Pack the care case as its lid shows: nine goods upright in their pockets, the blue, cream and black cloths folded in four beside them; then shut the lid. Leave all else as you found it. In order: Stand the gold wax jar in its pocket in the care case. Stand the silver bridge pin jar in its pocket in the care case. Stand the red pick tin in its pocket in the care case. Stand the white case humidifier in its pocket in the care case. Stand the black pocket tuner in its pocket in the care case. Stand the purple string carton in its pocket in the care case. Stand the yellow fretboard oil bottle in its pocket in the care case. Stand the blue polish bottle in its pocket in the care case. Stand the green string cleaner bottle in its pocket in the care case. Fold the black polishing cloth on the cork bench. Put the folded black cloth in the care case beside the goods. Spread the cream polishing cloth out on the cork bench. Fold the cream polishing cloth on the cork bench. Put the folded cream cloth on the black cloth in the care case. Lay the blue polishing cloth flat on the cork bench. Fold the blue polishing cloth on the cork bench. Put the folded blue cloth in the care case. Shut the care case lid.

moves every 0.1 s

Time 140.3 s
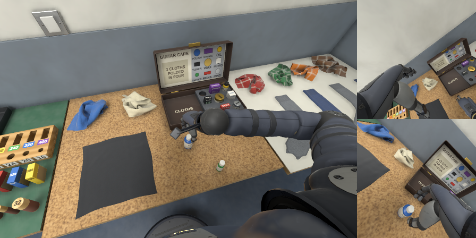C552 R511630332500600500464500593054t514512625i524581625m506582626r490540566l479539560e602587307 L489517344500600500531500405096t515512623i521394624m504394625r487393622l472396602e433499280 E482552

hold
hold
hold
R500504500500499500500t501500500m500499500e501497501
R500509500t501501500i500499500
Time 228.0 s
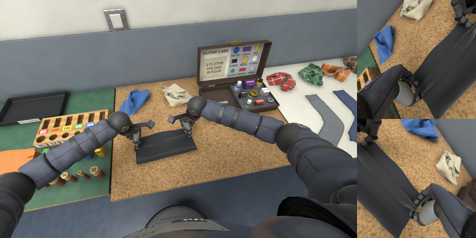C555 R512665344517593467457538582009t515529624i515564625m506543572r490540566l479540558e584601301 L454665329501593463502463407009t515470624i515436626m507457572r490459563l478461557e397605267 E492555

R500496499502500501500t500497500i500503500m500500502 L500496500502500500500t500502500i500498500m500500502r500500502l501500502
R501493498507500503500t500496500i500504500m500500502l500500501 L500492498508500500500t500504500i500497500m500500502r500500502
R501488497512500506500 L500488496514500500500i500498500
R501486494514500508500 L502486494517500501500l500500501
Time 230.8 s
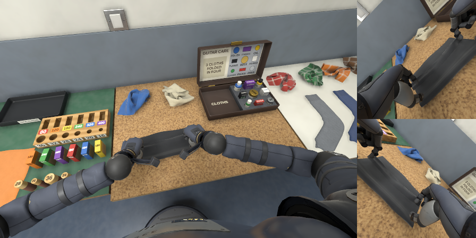C555 R513660329496600507454492589016t515525624i515569625m506543574r491540566l479539560e604606281 L461660316500600508502508400016t515475624i515432626m506456574r490459566l478461559e390610247 E492555

R503501495496500498500t500494500i500506500 L500501495495500500500t500507500i500493500
R503501496496500498500t501497500i500503500 L500501496496500500500t500502500i500498500
R503501497496500498500t501494500i500506500m500501501 L499502496496500500500t500506500i499494500
R503503497497500498500t500496500 L499503496496500500500
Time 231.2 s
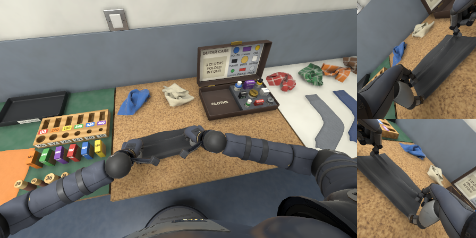C555 R514661327499600501454499589024t515520624i515575625m506543574r491540566l479539560e604605282 L461661313500600501502501400024t515480624i515426626m506456574r490459566l478461559e390609247 E492555

R502508497498500498500 L499507497
R501511498 L499511499i500499500
R500513499 L500513499
R500513500 L500513499
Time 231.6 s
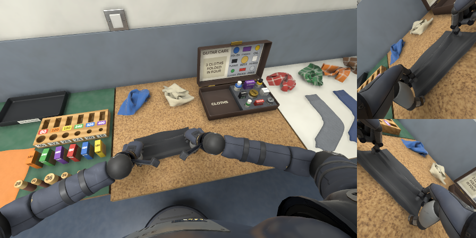C555 R515665327501600500454500589027t515518624i515577625m506544575r491540566l479539560e603606281 L460665313500600500503500400028t515483624i515424625m506456574r490459566l478461559e391610247 E492555

R500511500 L500511500
R500508500 L501508500
R500504500 L500505500
hold
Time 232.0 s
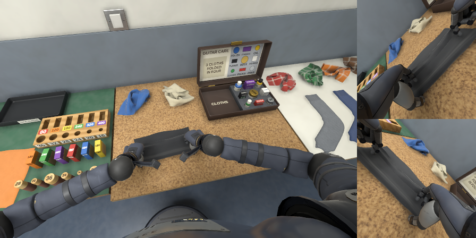C555 R515668327500600500454500589027t515518624i515577625m506544575r491540566l479539560e602607280 L460668313500600500503500400028t515483624i515424626m506456574r490459566l478461559e392611246 E492555

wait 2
Rt500502500i500498500 Lt500497500i500503500
Rt500509499i500492499m500500498r500500499l500500499 Lt501492499i501508499m500500499r500500499l501500499
Rt500503500i500498500m500500499r499500500 Lt500497500i500503500m500501500r500501500l501500500
Rt501509499i501492499m500500498r500500498l500500498 Lt500501500i500499500m500500501
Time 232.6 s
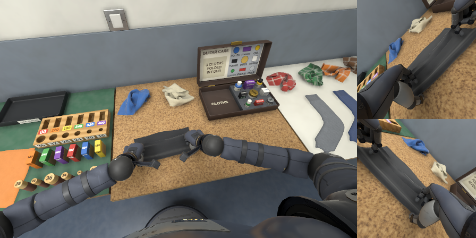C555 R515668327500600500454500589020t515523624i515572625m506544573r490540566l478539559e602607280 L460668313500600500503500400020t515478624i515428625m506457574r490460566l479461559e391611246 E492555

Rt500499500i500500501m500500501r500500501l501500500 Lt500501500i499500500m500500501r500500501
Rt500506499i500493499m500500499r500500499l501500499 Lt500495499i500506499m500500499r500499499l500500499
Rt499497501i499502501m500500501r500500501l500500501 Lt500498500i500502500m500500499r500499500l499500500
Rt500497501l500500501 Lt500492499i501508499m500500498r500500498l500500499
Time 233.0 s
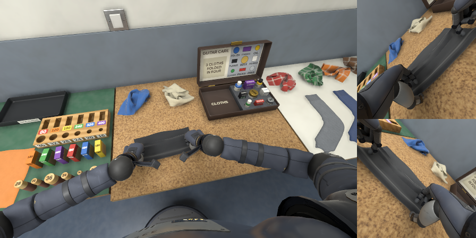C555 R515668327500600500454500589016t515525624i515569625m507544573r490540566l479539559e602607280 L460668313500600500503500400018t515476624i515431625m506457573r490459566l478461559e391611246 E492555

Rt500498501i499500500 Lt500501500i500499500m500500501r500500501l500500501
Ri500498499 Lt500493499i500507499m500499500r500500499l501500500
Ri500498500 Lt499502501i499498501m500500501r500500501l500500501
Rt500501500 Lt500497500i500504500l500500499
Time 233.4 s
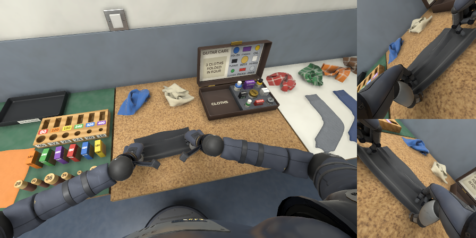C555 R515668327500600500454500589017t515524624i515569625m507544574r490540566l479539560e602607280 L460668313500600500503500400013t515473624i515434625m506457574r490460566l479461559e391611246 E492555

Rt500502500i500499500 Lt500501501i500499501l500500501
Rt500511498i501490498m500500499r500500498l500500499 Lt501495499i501506499l501500500
Rt500502499i500497499m500500501r499500500l501500500 Lt501488497i502513496m500500497r500500497l500499498
Rt501508498i501491498m500500499r500500499l500500499 Lt501486497i502514496l501500497
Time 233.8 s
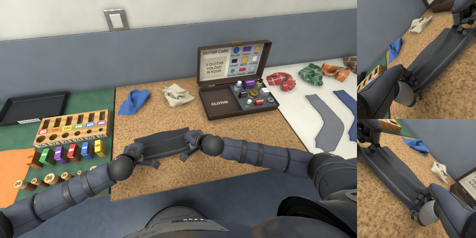C555 R515668327500600500454500589009t515530623i516563624m507544574r490540565l479539559e602607280 L460668313500600500503500400000t516465622i517443623m506457572r490460564l479461558e391611246 E492555

Rt500499500i500501500m500500501r500500501l500500501 Lt501484495i502514495m500500497l501500497
Rt501511497i502489497m500500498r500501499l500500499 Lt501490497m500500497r500500497l501500498
Rt502520493i503481493m500500497r500500497l501500497 Lt500494499i500505499m500500497l500500498
Rt502523491i503478491 Lt500498500i500502500m500500497r500500497l500500498
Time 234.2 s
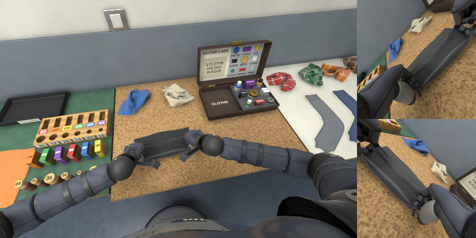C555 R515668327500600500454500589000t516539621i517554622m507544572r490540564l479539558e602607280 L460668313500600500503500400000t516461622i517446622m507457569r491460561l479461555e391611246 E492555

Rt502520491i503482491m500500497r500500497 Lt501493498i501506498m500500497r500500497l500500498
Rt502519492i503483492m500500497r500500497l501500498 Lt500495499i500504499m500500497l500499498
Rt503522490i504480490m500500497l500500498 Lt501490497i502509497m500500497r499499498l500499498
Rt502522490i503478489m500500497r500500497l500500498 Lt501486495i502513495m500499498r499499498
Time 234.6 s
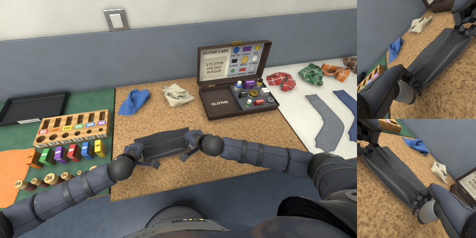C555 R515668327500600500454500589000t516541621i518554623m507544568r490540560l479539555e602607280 L460668313500600500503500400000t516461623i517446623m507457565r490459558l479460553e391611246 E492555

Rt503523489i503477488m500500497l500500498 Lt502478490i504521490m500499498l500499499
Ri504476488m500500497r500501497l500501498 Lt503474487i505525487r500499499l500499499
Rt504524489m500500497 Lt503473487m500499499r500499499
Rl500501498 Li505525486r500499499l500499499
Rt504526488i505475487m500501498r499501499l500501499 Lt503472486i505526486r500499499
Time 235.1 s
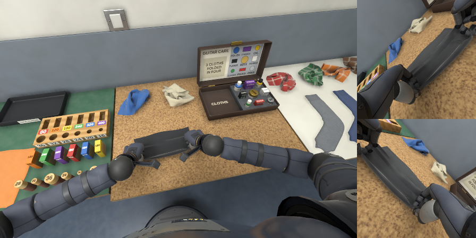C555 R515668327500600500454500589000t515541622i517554623m507544564r490541557l478540552e602607280 L460668313500600500503500400000t516461623i517447623m507455563r490458557l478458551e391611246 E492555

Rl500501499 Lr500499499
Ri505474486r500501499l500501499
Rt504527487r500502499 Lt503471486i505527485
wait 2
Ri505473486
Ri505473485 L500499500i505528485
R500497501 L500496501e498496504
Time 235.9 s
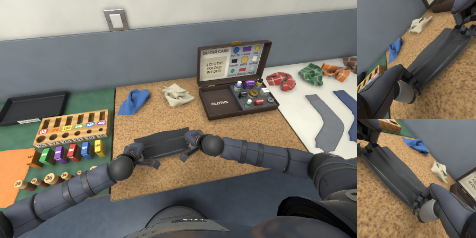C555 R515668327500600500454500589000t515541622i517553624m507545563r490543556l478541551e602607280 L460668313500600500503500400000t516461623i517447624m507455563r490457556l478458551e391611246 E492555

R500493502t504528486i505473485 L500493502t503470485
R499488504 L499489503i505528484
R499484505 L498485504
R499482505 L498482505
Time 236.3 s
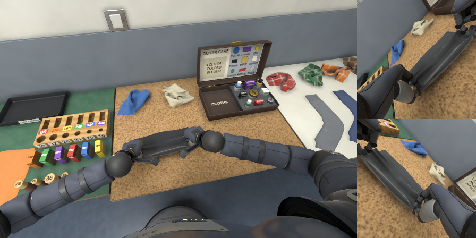C555 R514664328500600500454500589000t515541622i517554624m507545563r490543556l478541551e602606282 L460664314500600500503500400000t516461623i517448624m507455563r490457556l478458551e390609248 E492555

R499482506i505472485 L498482505
R499483506 L498482506
R499483506e501492509 L498482506
R499483507t504529486 L498483507
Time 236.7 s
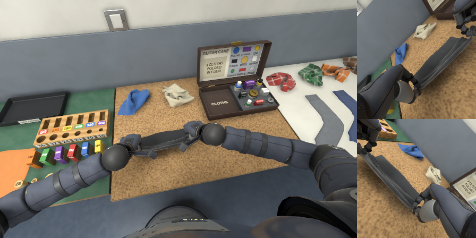C555 R514656331500600500454500589000t515540623i517553624m507545563r490543556l478541551e603603285 L459655317500600500502500400000t516461623i517448624m507455563r490457556l478458551e389608250 E492555

R498483508i505472484 L498484508
R497482511 L497482511
R496480514 L496480514
R496480517t504529485 L495480516
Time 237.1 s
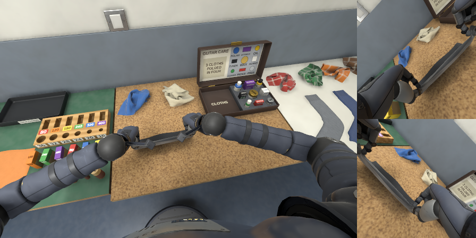C555 R512648336500600500454500589000t515541623i517553624m507545563r490543556l478541551e601601289 L458648322500600500503500400000t516461623i517448624m507455563r490457556l478458551e389605254 E492555

R496480518 L495480518
R496480519 L495480518e498490516
R496480518 L495480518
R496480518 L495480518
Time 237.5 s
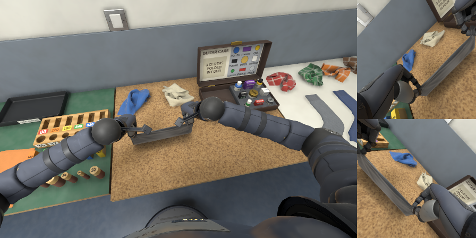C555 R511639344500600500454500589000t515541623i517553624m507545563r490543556l478541551e599598295 L456639330500600500503500400000t516461623i517448624m507455563r490457556l478458551e388601260 E492555

R496480518 L495480518
R496484515 L495484515
R497488511 L496489511
R499493506 L498493506
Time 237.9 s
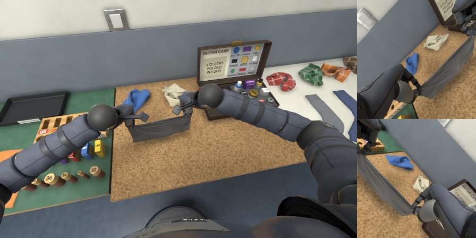C555 R509633349500600500454500589000t515541623i517553624m507545563r490543556l478541551e596595299 L454633335500600500503500400000t516461623i517448624m507455563r490457556l478458551e389599264 E492555

hold
hold
hold
hold
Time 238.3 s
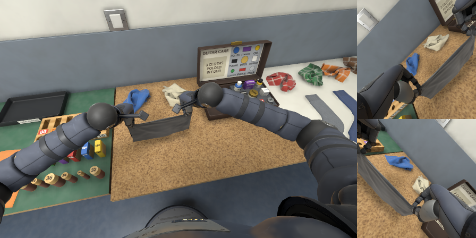C555 R509632350500600500454500589000t515541623i517553624m507545563r490543556l478541551e595595300 L454632336500600500503500400000t516461623i517448624m507455563r490457556l478458551e389599265 E492555

hold
hold
hold
hold
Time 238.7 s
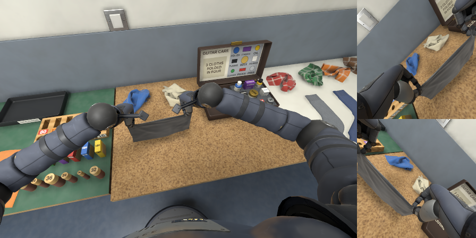C555 R509633350500600500454500589000t515541623i517553624m507545563r490543556l478541551e596595299 L454632336500600500503500400000t516461623i517448624m507455563r490457556l478458551e389599265 E492555

hold
hold
hold
hold
